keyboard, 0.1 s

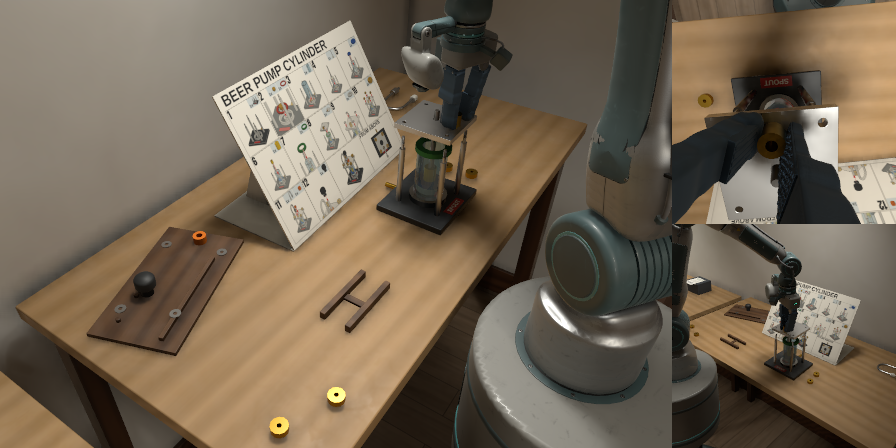R 200 494 914, -1 100 0, -83 -1 -55, 19. Base. Camera 695, 0 62 78, 100 0 0

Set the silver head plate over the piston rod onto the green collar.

> f4 x10
